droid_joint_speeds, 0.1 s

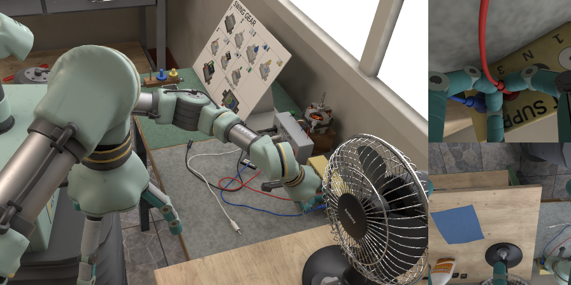R joints 167 54 -116 109 -97 149 106, 255 -302 397, -1 0 -100, 34 94 0, 142, tips 0 -82 147, 71 41 147, -71 41 147. L joints 78 8 -78 66 67 -100 12, 723 76 36, 61 21 -77, -26 96 5, 5, tips 0 13 133, 9 -5 131, -2 -8 131. Torso joints 303. Camera 314 -678 881, 13 75 -65, 99 -11 7

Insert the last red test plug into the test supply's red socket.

[-0.01, -0.01, 0.00, -0.01, 0.00, -0.01, 0.00, 0.00, 0.000, 0.000, 0.000, 0.000, 0.000, 0.000, 0.000, 0.000, 0.000, 0.00, 0.00, 0.00, -0.02, 0.00, 0.01, -0.01, 0.85, 0.000, 0.000, 0.000, 0.000, 0.000, 0.000, 0.000, 0.000, 0.000, 0.000]
